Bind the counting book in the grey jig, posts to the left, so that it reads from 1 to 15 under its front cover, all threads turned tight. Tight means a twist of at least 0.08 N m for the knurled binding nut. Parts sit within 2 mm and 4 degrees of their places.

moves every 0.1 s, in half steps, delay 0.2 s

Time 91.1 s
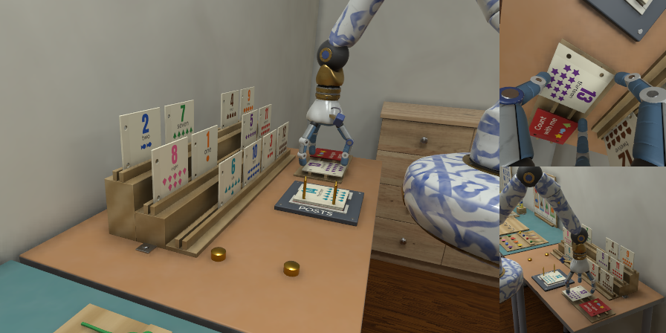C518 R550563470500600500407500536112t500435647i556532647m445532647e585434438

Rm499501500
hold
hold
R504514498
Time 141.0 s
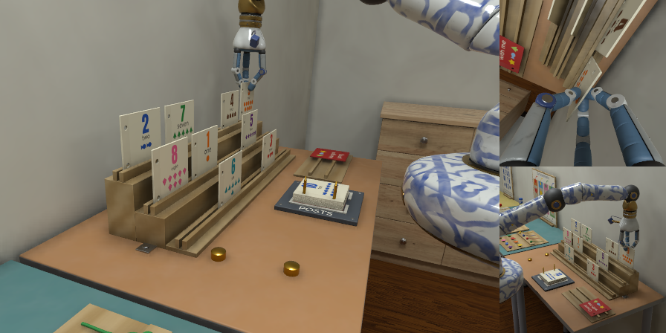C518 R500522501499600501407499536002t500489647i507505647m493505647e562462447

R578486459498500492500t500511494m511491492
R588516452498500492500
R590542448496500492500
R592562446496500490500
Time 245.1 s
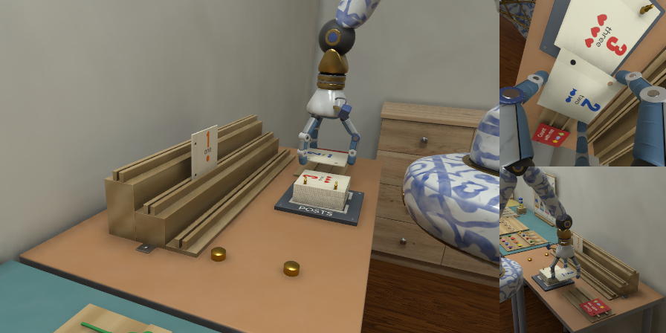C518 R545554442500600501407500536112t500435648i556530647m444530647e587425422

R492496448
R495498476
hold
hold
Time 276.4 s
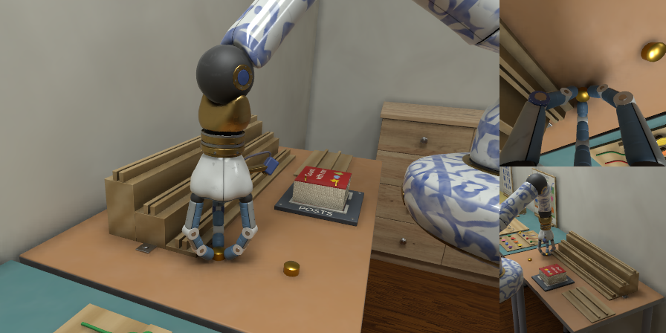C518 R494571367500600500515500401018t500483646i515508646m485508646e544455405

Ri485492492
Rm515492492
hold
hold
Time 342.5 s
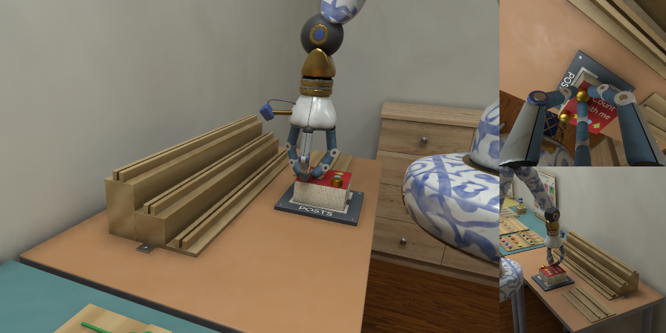C518 R532555416500600500552500585019t500482646i515509646m484509646e575425400

R500500500500614498500
R500500500500606500500t500502499i496499499m503498498
R500498500500566500500t500501500i499500500m501499500
Rt500499500i501500500m499500500
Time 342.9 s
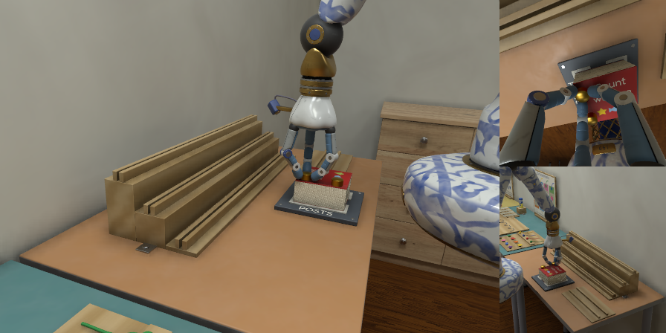C518 R532555416500600500596500527019t500482646i515509646m484508646e574425395

R500500500500502500500t500499500i501501500m499501500
Rt500498500i502501500m498501500
Rt500497500i502501500m498501500
Rt500497500i503502500m497502500
Rt500497500i503502500
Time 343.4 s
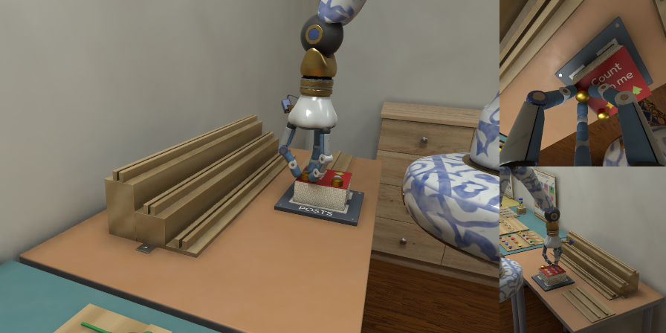C518 R532555416500600500600500498023t500480646i517510646m482510646e574425393

hold
Rm499501500
Rt500499500
hold
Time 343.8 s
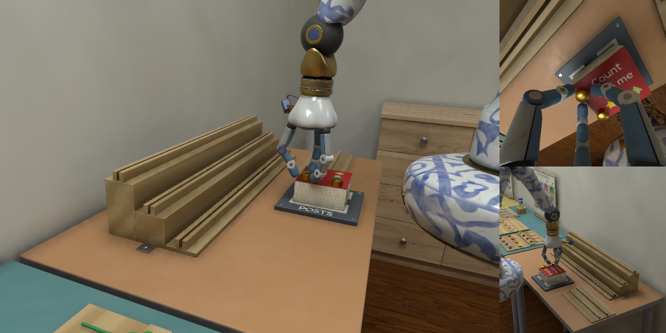C518 R532555416500600500600500498031t500476646i520512646m479512646e574425393

Ri501500500
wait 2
R500500500500452500500
R500500500502406500500
R500498502502388502500
R502498500500386500500
R502500500500386500500e509498534
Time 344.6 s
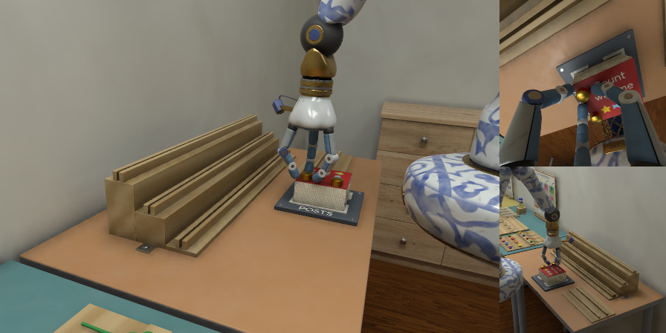C518 R532555416500600500595500532031t500476646i521512646m479512646e574425395

R500500500500386500500
R500500500500386500500
R500500500500386500500
R500500500500386500500
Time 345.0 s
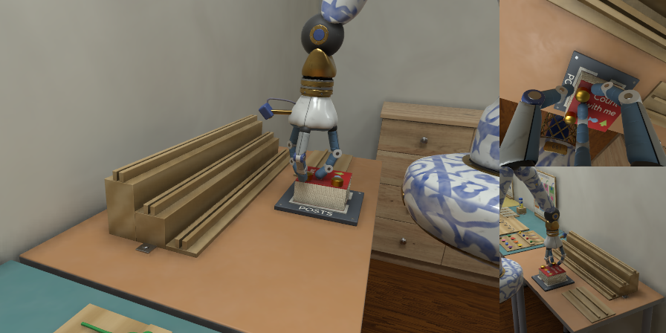C518 R532555416500600500538500593032t500476646i521512646m479512646e576425401

R500498500502386500500
R500498500502388500500
R500500500500388500500
R500500502500386500500e507504536
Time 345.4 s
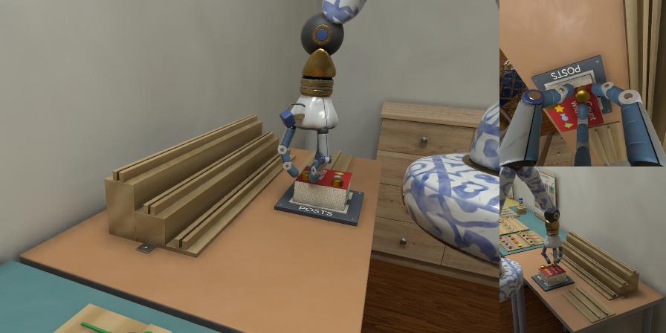C518 R532555416500600500454500589032t500476646i521512646m479512646e577425406

R500500500500386500500
R500500500500388500500
R500500500502388500500
R500500500502386500500
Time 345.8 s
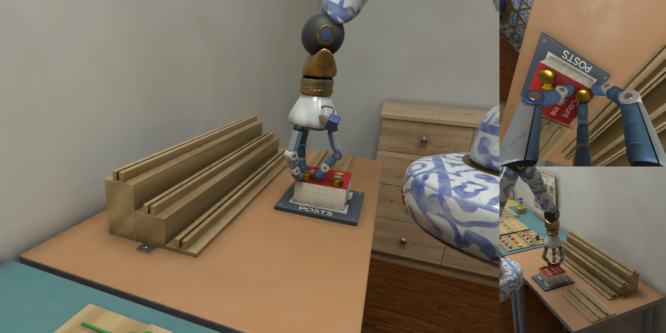C518 R532555416500600500401500513032t500476646i521512646m479512646e579425414

R500500500502386500500
R500500500500386500500
R502500500502386498500
R500500502502386498500e508512540
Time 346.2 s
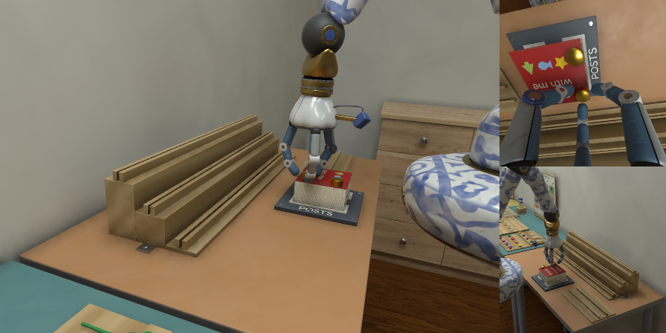C518 R532555416500600500419500442032t500476646i521512646m479512646e581426419

R500500500502388500500
R500500500500388500500
R500500500500386500500
R500500500502386500500
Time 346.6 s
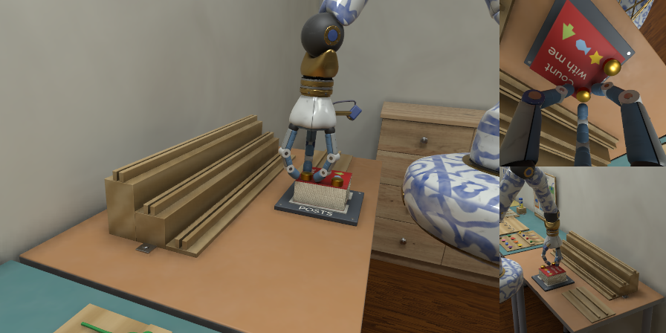C518 R532555416500600500491500400032t500476646i521512646m479512646e582429427

R500500500502394500500t500502500i498499500m502499500
R500500500500434500500t500504500i496498500m504498500
R500500502500478500500t500504500i496498500
Rt500504500i496498500m504498500
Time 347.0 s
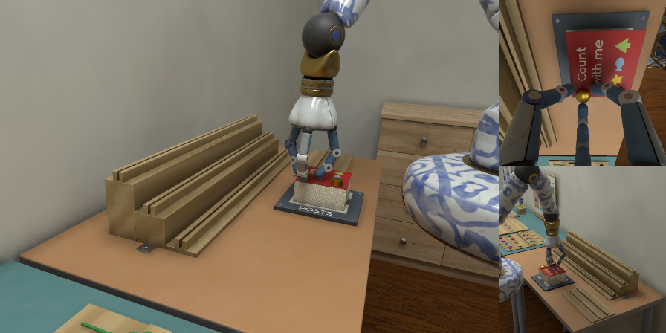C518 R532555415500600500573500431030t500477646i520511647m480511646e584433436

Rt500501500i497499499m502499499
R500500500500500500500t500503499i495497498m505497498
hold
Rt500503499i495497498m506497498
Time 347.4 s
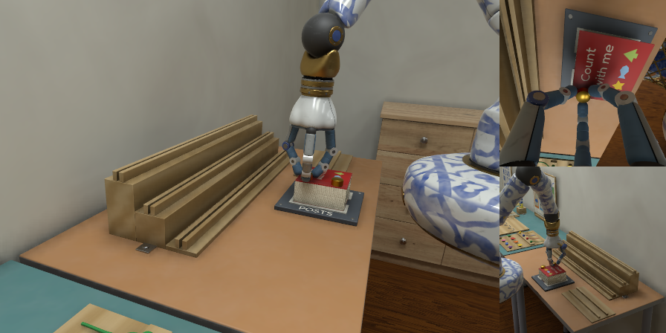C518 R532555415500600500575500434021t500481646i516509646m483510646e584433436

Rt500501500i497499499m504498499
hold
R500500500500508500500
R500500500500548500500m504498498
R500500500498590500500
R500498500498610500500t500502499i496499498m504497498
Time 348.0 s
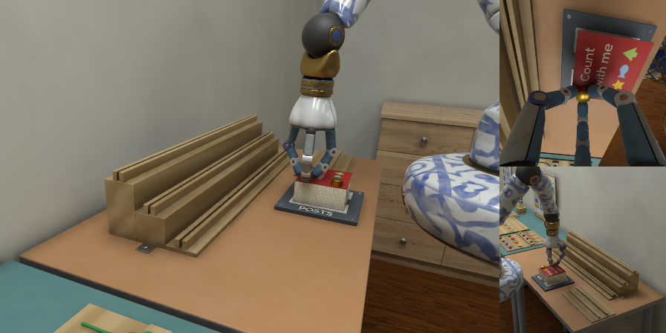C518 R533555415500600500570500429020t500482646i516508646m484509647e584433436

R500498500498614500500i495499498e493486466
R500500500500614500500m504496498
R500500500500614500500
R500498500498614500500t500502499
